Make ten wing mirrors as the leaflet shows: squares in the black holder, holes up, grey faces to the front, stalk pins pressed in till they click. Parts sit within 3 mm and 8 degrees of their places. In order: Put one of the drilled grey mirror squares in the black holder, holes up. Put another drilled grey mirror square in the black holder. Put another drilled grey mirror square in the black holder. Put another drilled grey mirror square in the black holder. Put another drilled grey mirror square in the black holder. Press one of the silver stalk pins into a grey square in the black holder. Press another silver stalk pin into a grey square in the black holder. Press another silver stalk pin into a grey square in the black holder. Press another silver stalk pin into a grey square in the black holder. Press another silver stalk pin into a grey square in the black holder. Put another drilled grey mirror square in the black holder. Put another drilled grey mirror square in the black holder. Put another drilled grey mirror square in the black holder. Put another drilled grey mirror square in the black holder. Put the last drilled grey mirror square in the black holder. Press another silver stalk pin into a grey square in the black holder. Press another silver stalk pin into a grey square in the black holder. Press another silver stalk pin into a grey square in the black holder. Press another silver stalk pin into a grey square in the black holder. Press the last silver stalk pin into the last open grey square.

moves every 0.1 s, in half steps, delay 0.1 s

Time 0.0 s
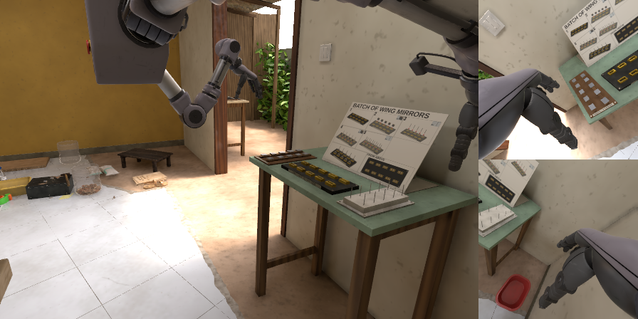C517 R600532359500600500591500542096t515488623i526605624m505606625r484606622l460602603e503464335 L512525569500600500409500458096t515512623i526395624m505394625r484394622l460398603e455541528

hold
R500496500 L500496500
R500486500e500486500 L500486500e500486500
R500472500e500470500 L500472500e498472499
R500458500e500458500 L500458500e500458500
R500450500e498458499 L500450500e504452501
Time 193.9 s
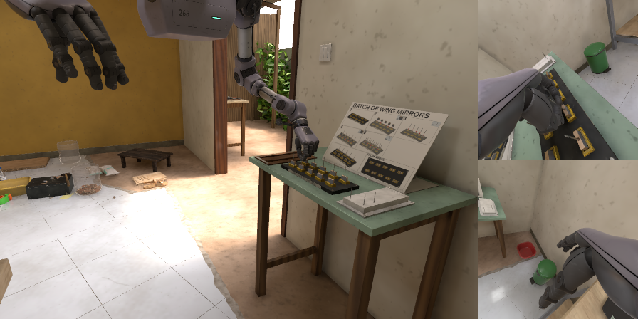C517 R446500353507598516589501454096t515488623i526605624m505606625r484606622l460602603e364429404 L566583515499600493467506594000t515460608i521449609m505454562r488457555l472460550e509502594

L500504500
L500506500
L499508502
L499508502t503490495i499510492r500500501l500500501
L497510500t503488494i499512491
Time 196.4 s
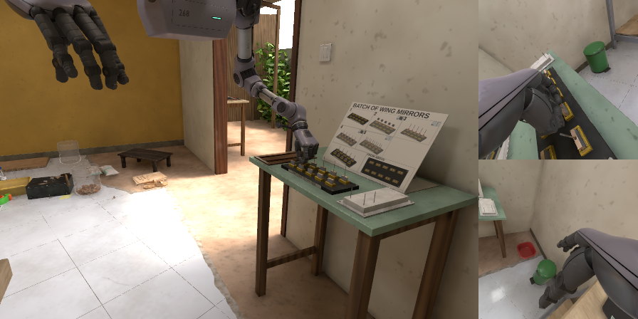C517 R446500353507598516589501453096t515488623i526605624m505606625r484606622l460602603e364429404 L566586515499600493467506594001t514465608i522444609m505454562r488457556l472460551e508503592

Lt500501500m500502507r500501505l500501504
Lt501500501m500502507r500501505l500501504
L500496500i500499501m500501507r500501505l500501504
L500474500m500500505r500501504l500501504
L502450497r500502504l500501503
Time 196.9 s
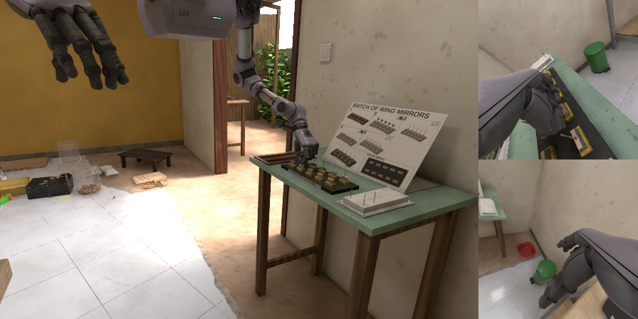C517 R446500353507598516589501454096t515488623i526605624m505606625r484606622l460602603e364429404 L566584515499600493467506594003t515467609i522441610m505457572r489459563l473461557e509502593

L513438477m500500502l500501502
L524444450m500500501
L537466420
L546492404503500500500
L549504397
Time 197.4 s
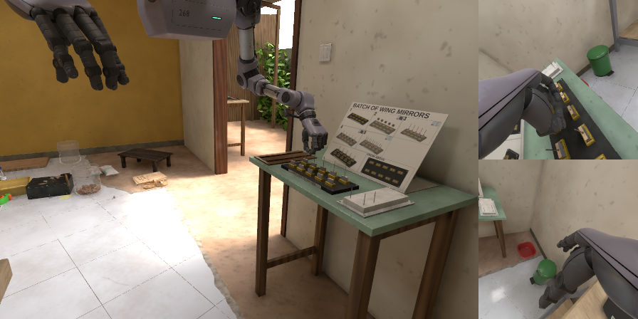C517 R446500353507598517589501453096t515488623i526605624m505606625r484606622l460602603e364429404 L573574500499600494467505594003t515466609i522441610m505457574r489460566l473462559e513508584

L549504394503500500500
L549504397503500500500
L549506397503500500500
L551506395504500498500
L550504392
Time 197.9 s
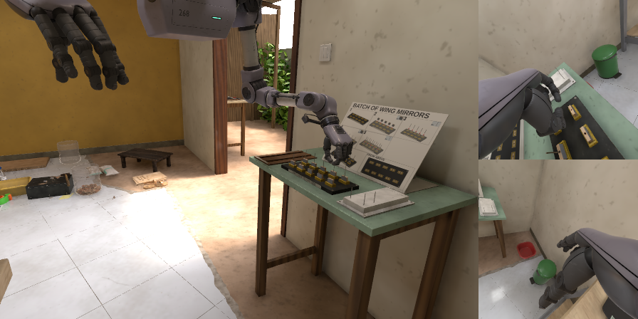C517 R446500353507598516589501453096t515488623i526605624m505606625r484606622l460602603e364429404 L587575474499600497467503594003t515466609i522441610m505457574r489460566l473462559e520519551

L548504395503500500500
L549504397503500500500
L549504397502500497500
L548506398502500497500
L540518415
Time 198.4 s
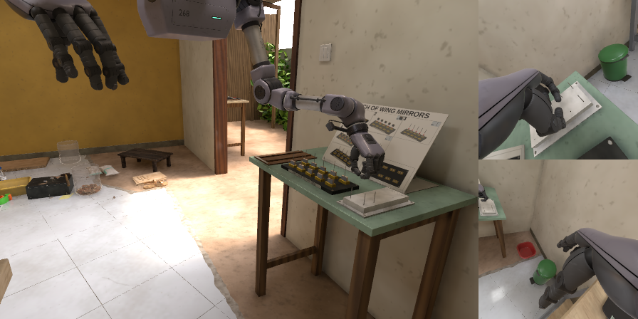C517 R446500353507598516589501453096t515488623i526605624m505606625r484606622l460602603e364429404 L600577447499600499467500595003t515466609i522441610m505457574r489460566l473462559e532514520

L530530442
L515550471
L505556491
L500554503
L500540503
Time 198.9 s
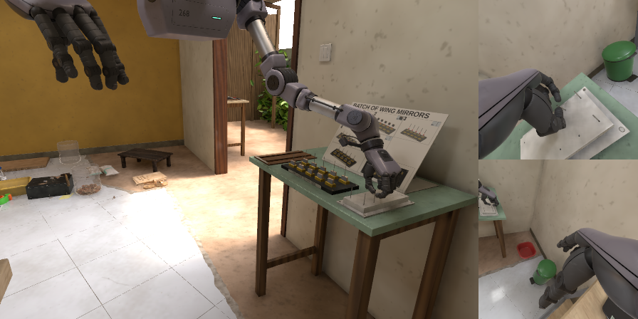C517 R446500353507598516589501454096t515488623i526605624m505606625r484606622l460602603e364429404 L604587438499600500468500595003t515466609i522441610m505457574r489460566l473462559e539507508

L500522503
hold
hold
hold
Lt500498500i500502500
Lt500495500i499505500
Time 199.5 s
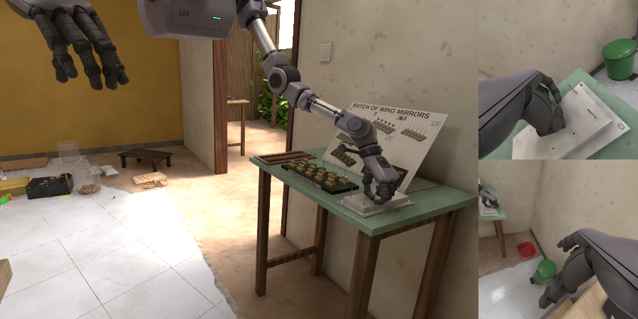C517 R446500353507598516589501454096t515488623i526605624m505606625r484606622l460602603e364429404 L604591439500600499467501595003t515466609i522441610m505457574r489460566l473462559e541505506

Li499505500
Lt500496500i499506500
Lt500496500i499505500
hold
Lt501498498i500504497
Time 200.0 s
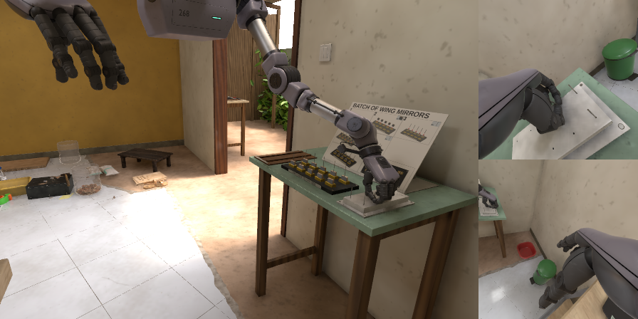C517 R446500353507598516589501453096t515488623i526605624m505606625r484606622l460602603e364429404 L604591439500600499467501595000t515461609i521448610m505457574r489460566l473462559e541505506

Lt502491493i499510492m500500498r500499498l500500498
Lt503484489i499516487m500500497r500500497
Lt503483489i499517486m500500497r500500497l500500497
Lt503484491i499517488m500500497r500500497
Lt504483490i499518486m500500497r500500497l500500498
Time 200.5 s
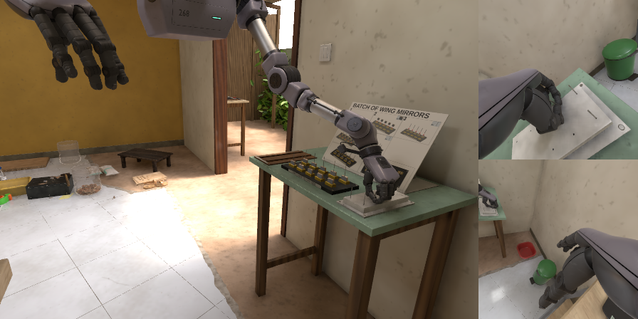C517 R446500353507598516589501453096t515488623i526605624m505606625r484606622l460602603e364429404 L604591439500600499467501594000t515460607i521448610m505457571r489460563l473462556e541505506

Lm500500497r500500497l500500498
Lm500500497r500499497l500500498
Lm500500497r500499497l500499498
L500498503
L500486503m500500497r500499498l500499498
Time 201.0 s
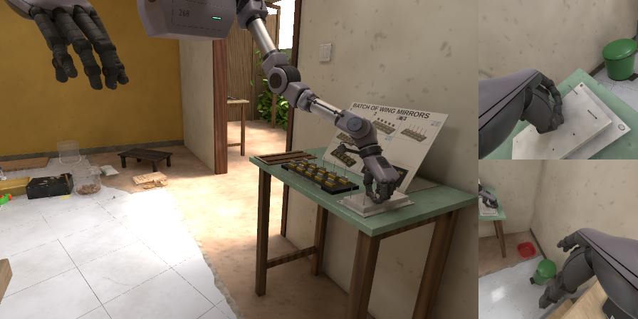C517 R446500353507598516589501453096t515488623i526605624m505606625r484606622l460602603e364429404 L604591439500600499467501594000t515459608i521448610m505456567r488459558l473462554e541505506

L502472501
L502464501
L500466500m500499499r500499499l500499499
L499478502t503485491i499517487m500499499
Lt502489494i499513490m500499498r500499499l500499499
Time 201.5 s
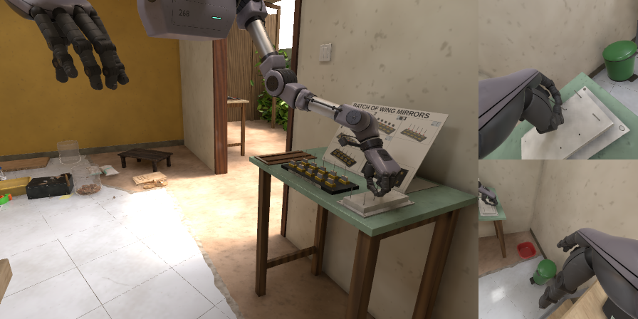C517 R446500353507598517589501454096t515488623i526605624m505606625r484606622l460602603e364429404 L604584439500600500467501594000t515459608i521448610m505456563r488458556l472461551e538508510

L500500500502500501500t502493497i499509493l500499499
hold
hold
L492482514m500500501
L484466533498500499500
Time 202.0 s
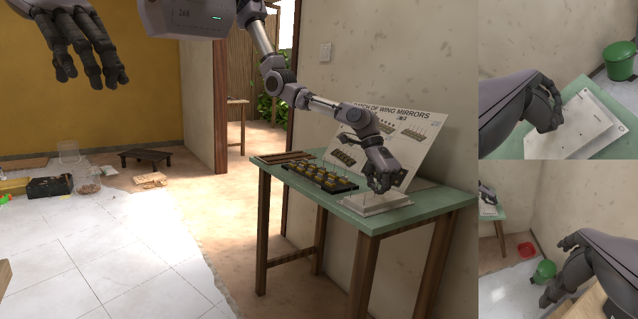C517 R446500353507598516589501453096t515488623i526605624m505606625r484606622l460602603e364429404 L604583439500600500467500594000t515459608i521449610m505455562r488457555l472459550e538508509

L471472564497500498500t502492496i499510492
L460488585497500498500t502490495i499512491
L451498596496500499500t503488494i499514490
L450500598496500499500t503487493i499515488
L453500597494500498500t504485491i499517486
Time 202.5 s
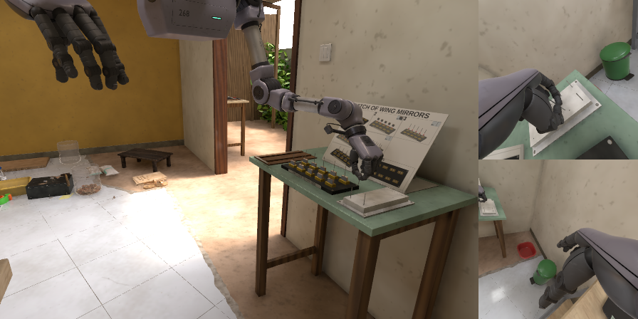C517 R446500353507598517589501454096t515488623i526605624m505606625r484606622l460602603e364429404 L596578455502600498467503594000t515459608i521449610m505455563r488457555l472459550e527517529

L451502599t504483490i499518485
L451502599496500499500
L453500597494500498500
L453500597495500496500
L451502599497500498500
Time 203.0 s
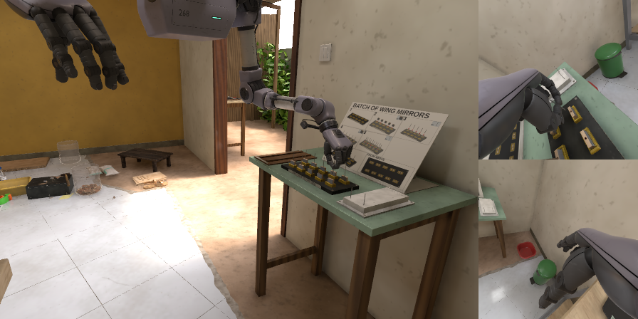C517 R446500353507598517589501454096t515488623i526605624m505606625r484606622l460602603e364429404 L582578482505600493467508594000t515459608i521449610m505455563r488457555l472459550e513517565

L458502587496500499500
L463504575496500499500
L474512553
L482520534t503487493i499515488
L493516515t502492496i499511491m500499499
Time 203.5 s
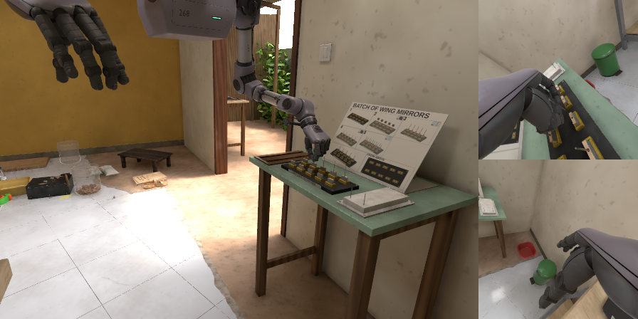C517 R446500353507598517589501454096t515488623i526605624m505606625r484606622l460602603e364429404 L572579500506599490467511594000t515459608i521449610m505455563r488457555l472459550e508510582

Lt502494497i499510493
hold
hold
L500504500
L500508500
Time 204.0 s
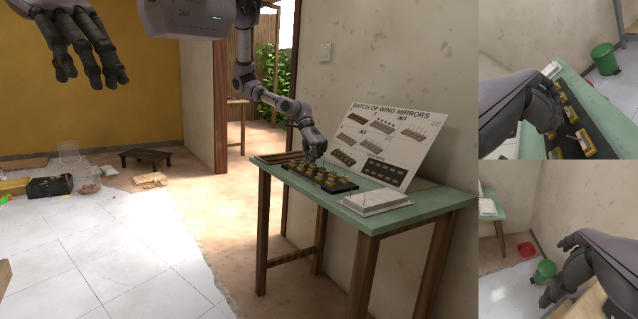C517 R446500353507598516589501453096t515488623i526605624m505606625r484606622l460602603e364429404 L571581502506599490467511594000t515460608i521449610m505454562r488457555l472459550e508509583

L500510500
L500510500
hold
hold
hold
